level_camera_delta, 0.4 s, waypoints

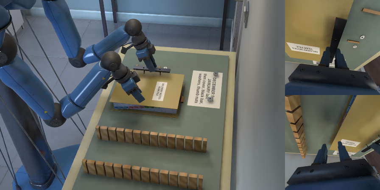R -74 1056 1140, 41 91 12, -28 0 96, 36. L -17 1104 1380, 33 94 -7, 21 0 98, 20. Base. Camera 1214, -4 68 73, 100 6 0

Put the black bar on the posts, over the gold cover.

R500500500 L500509500500500500480 B500500500
